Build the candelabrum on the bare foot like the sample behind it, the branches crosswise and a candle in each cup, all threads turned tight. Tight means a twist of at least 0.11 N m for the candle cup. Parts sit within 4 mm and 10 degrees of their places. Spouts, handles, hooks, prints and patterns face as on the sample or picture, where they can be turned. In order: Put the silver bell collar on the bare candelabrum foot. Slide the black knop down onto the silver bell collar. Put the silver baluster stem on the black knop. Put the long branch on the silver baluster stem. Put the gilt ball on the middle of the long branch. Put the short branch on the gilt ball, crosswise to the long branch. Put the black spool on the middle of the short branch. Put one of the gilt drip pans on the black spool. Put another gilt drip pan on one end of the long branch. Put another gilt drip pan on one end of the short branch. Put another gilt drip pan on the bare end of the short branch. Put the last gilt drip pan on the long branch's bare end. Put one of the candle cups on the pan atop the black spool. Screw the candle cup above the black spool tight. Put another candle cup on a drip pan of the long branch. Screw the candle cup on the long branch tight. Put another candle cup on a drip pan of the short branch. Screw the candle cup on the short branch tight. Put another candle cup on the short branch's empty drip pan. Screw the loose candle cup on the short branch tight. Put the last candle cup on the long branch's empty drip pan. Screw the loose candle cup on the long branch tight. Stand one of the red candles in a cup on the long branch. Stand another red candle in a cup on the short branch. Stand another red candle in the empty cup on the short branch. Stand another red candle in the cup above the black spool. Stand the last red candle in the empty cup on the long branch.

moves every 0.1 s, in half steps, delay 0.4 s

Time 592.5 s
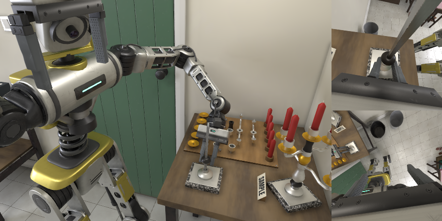C530 R464533338501600500455500411110e404507310 L530649410471575440410500543029e515578501

L502508503
hold
L500500500
hold
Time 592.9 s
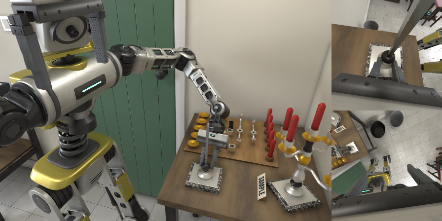C530 R464533338501600500454500411110e404507310 L531655411471575440410500543029e515580500

hold
L500500500500500500519
hold
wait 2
L502492508
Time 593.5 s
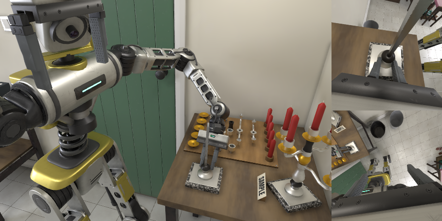C530 R464533338501600500454500411110e404507310 L531655412471575440410500543029e515581500

L509476518
L514466531
L518466536
L524474551
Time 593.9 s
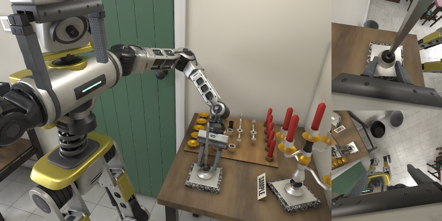C530 R464533338501600500454500411110e404507310 L531655412471575440410500543048e515581500

L537480571
L547482591500500500503
L551484602
L553486606e486486516
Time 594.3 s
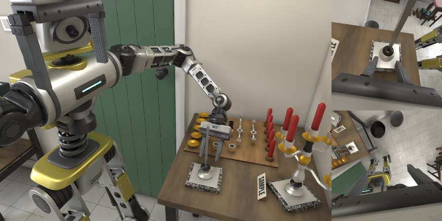C530 R464533338501600500455500411110e404507310 L534649419471575440410500543048e513577505

L553490601e495486508
L545494588e497496502
L533498564e503502498
L520502544
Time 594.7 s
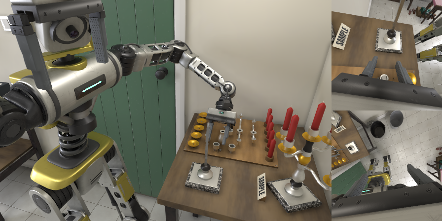C530 R464533338501600500455500411110e404507310 L544645439471575440410500543051e507574510

L515502524
L508502514
hold
hold
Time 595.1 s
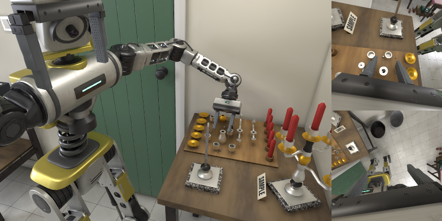C530 R464533338501600500454500411110e404507310 L553644456471575440410500543051e507573511

hold
hold
hold
L500514500
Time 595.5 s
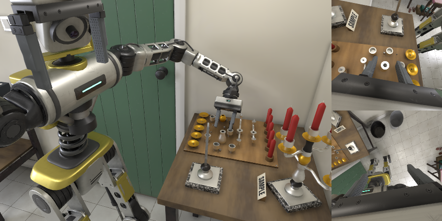C530 R464533338501600500455500411110e404507310 L554644458471575440410500543051e507573511

L502530499
L502546499
L500552500
L500550500
L500540500
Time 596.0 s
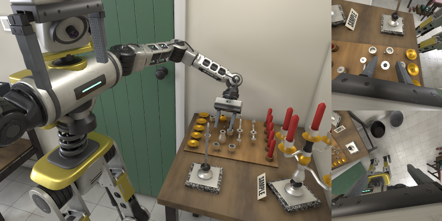C530 R464533338501600500455500411110e404507310 L554646458471575440410500543051e507574510

L500530500500500500500
L500520500
L501510502
hold
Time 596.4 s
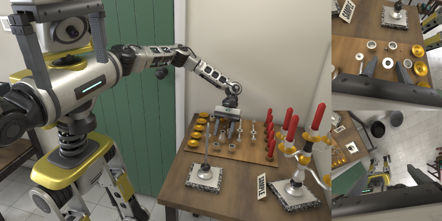C530 R464533338501600500455500411110e404507310 L555656458471575440410500543051e510578507

hold
L500500500500500500480
hold
hold
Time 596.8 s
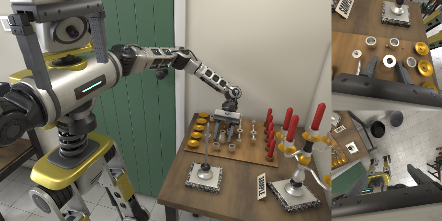C530 R464533338501600500454500411110e404507310 L555660458471575440410500543051e511580505

hold
hold
L500500500500500500494
hold
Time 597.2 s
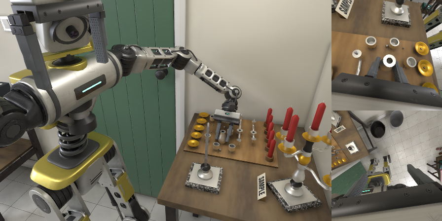C530 R464533338501600500454500411110e404507310 L555660458471574440410500543035e511580505

hold
L500484500
L499464498
L493450488500498500500
L488442477500496500500
L481428462500492500500
L474414450498490501500
L467408443498490501500
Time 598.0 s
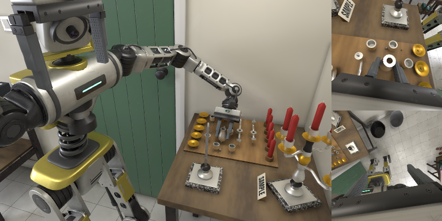C530 R464533338501600500454500411110e404507310 L554655458471575440410500543035e510579507

L466406441500488500500
L467406438500486500500
L465408435498486501500
L464410433498488501500
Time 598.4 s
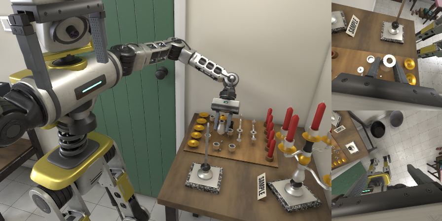C530 R464533338501600500454500411110e404507310 L549637447476575438407500537035e503571515

L462412434498488501500
L464418438498488501500
L467426443499490503500
L474442455501492502500
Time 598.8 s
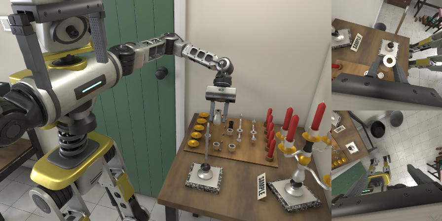C530 R464533338500600500454500411110e404507310 L542619435482575436404501528035e499568518

L481460469
L488474481498498501500
L493484488498498501500
L496492493
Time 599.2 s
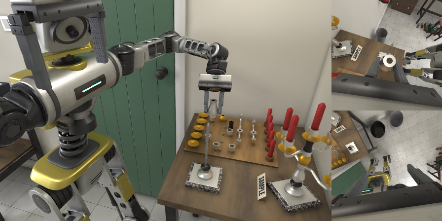C530 R464533338501600500454500411110e404507310 L535602423486575435402500521035e500566517

hold
hold
hold
hold
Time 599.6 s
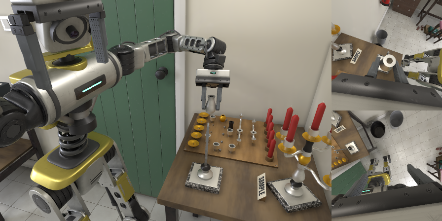C530 R464533338501600500455500411110e404507310 L532597419488575435402500518035e502566516

L497500488
L493502474
Re499500498 L489504460e523494481
L489506455
L490506461
L492508472
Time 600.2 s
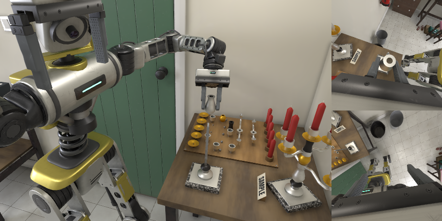C530 R464533338501600500454500411110e404507310 L532597418488574434402500518035e502566515

L496514486
L498522497
L500526500
L501522502
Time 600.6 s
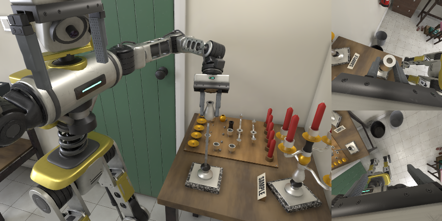C530 R464533338501600500454500411110e404507310 L530599408488575435402500518035e509565510

L501514502
L500504500
hold
hold
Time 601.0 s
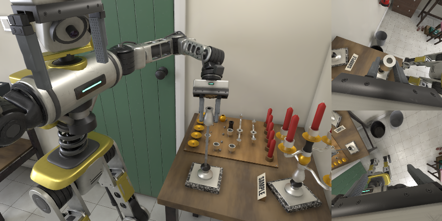C530 R464533338501600500455500411110e404507310 L529603407488574434402500518035e509566510

L500518500
L500542500
L501566502
L501580502
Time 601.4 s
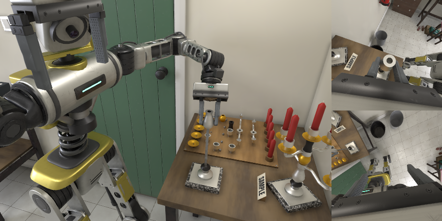C530 R464533338501600500454500411110e404507310 L529605407488575435402500518035e509566510

L500588500
L498590501
L500588500
L500584500
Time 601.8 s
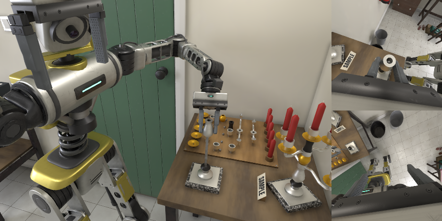C530 R464533338501600500455500411110e404507310 L529615407487574434402500518035e509568510

L500566500
L501546502e506510491
L500530500e506502494
L500520500499500498514
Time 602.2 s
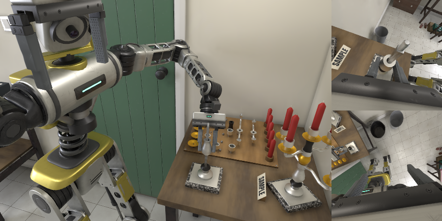C530 R464533338501600500454500411110e404507310 L529634407487574434402500518035e510573508

L500510500
hold
hold
hold
